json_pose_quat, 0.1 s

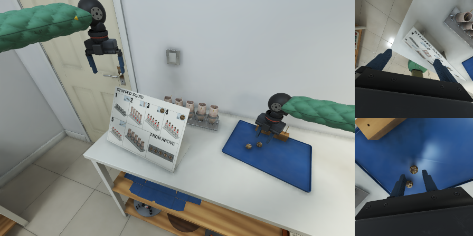R 693 -430 68, 0 0 -100, -76 -65 0, 43. L 806 297 375, 0 0 -100, 0 -100 0, 110. Base. Camera 149 -1 641, 77 0 -63, 0 -100 0
{"right": {"position": [0.693, -0.430, 0.068], "rotation": [0.001, -0.907, 0.420, 0.000], "gripper": 0.043}, "left": {"position": [0.806, 0.297, 0.375], "rotation": [0.001, -1.000, 0.000, 0.001], "gripper": 0.110}, "base": [0.000, 0.000, 0.000]}

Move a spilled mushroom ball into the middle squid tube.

{"right": {"position": [0.693, -0.429, 0.057], "gripper": 0.040}, "left": {"position": [0.805, 0.297, 0.375], "rotation": [0.000, -1.000, 0.000, 0.000]}}
